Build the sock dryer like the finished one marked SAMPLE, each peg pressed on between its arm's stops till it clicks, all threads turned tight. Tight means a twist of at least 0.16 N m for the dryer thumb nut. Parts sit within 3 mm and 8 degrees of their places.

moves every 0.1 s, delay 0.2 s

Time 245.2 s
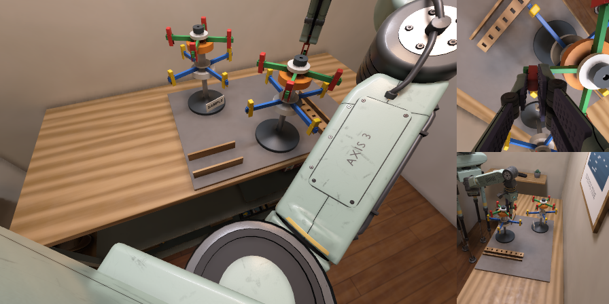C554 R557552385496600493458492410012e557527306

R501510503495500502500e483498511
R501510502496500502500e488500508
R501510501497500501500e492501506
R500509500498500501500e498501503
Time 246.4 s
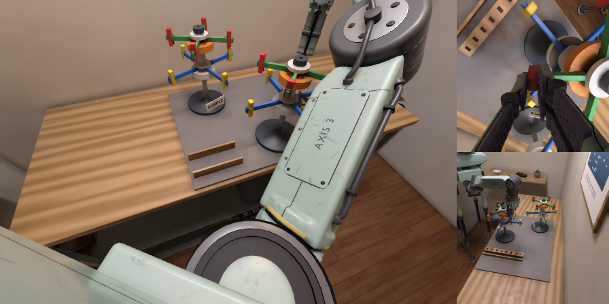C554 R558560386492598483458481411012e550527312

R499501499505500498500e517494485
R498496498510500496500e528491473
R498493497512499495500e530492470
R499493497510499496516e523496476
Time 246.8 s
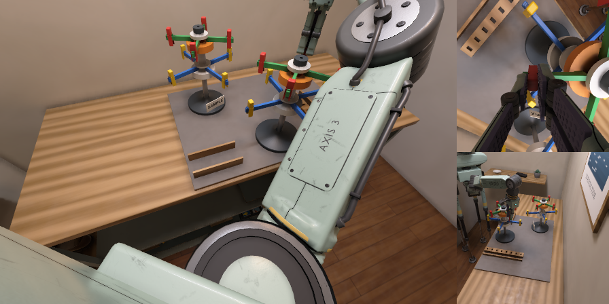C554 R558559386495599489458488410012e555525307

R499495499506500498500e513497486
R500497500e504499495
Re500500499
R500500500500500500500
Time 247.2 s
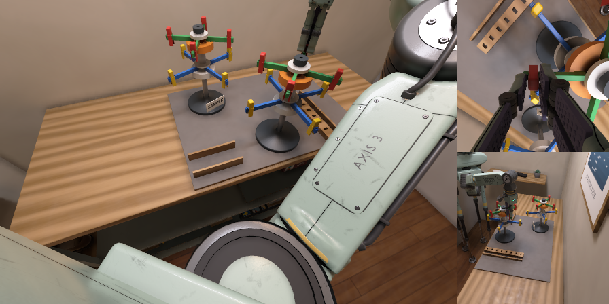C554 R557557385499600498458498409023e560523300

hold
hold
hold
R500489499e498500502
R503478498501500500532e496499504
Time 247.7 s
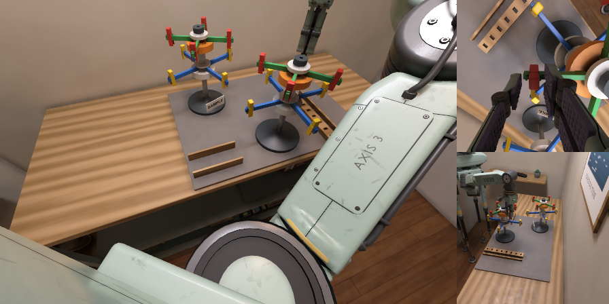C554 R557557385499600498458498409028e561523300

R517474494502500499500e499499500
R534479488e504499494
R547488483e511500489
R552496481
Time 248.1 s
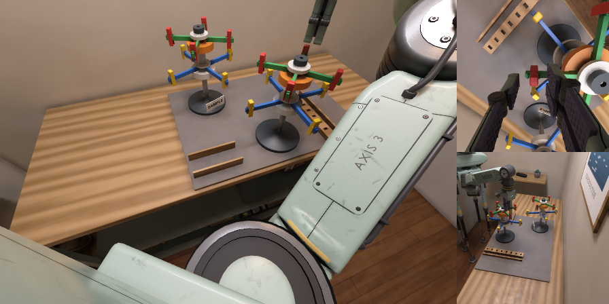C554 R564548382500600500458500409042e561523300

R554500481
R553501481
R542500484
R532500488
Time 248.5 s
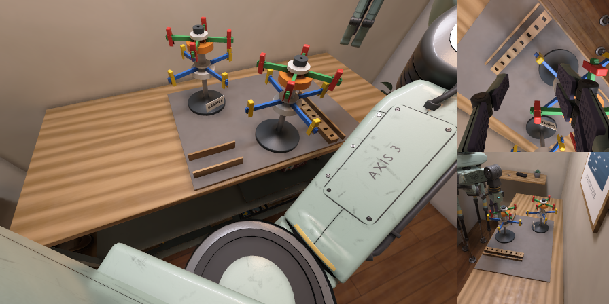C554 R585547375499600500458500409060e566524295

R516500494
hold
hold
hold
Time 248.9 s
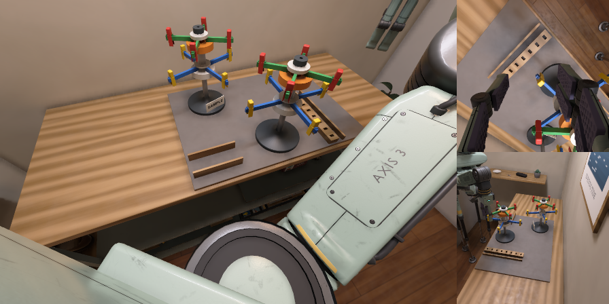C554 R594547371499600500458500409060e567525295

hold
hold
hold
hold
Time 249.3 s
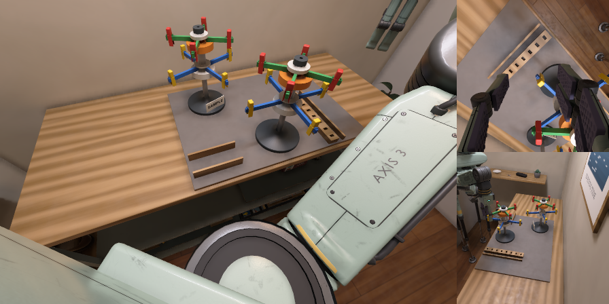C554 R594547371500600500458500409060e567525294

hold
hold
hold
hold
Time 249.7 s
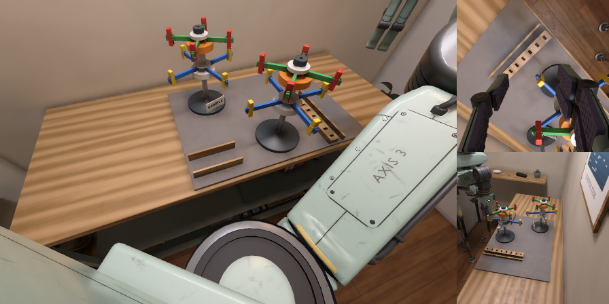C554 R593547371500600500458500409060e567525294

done
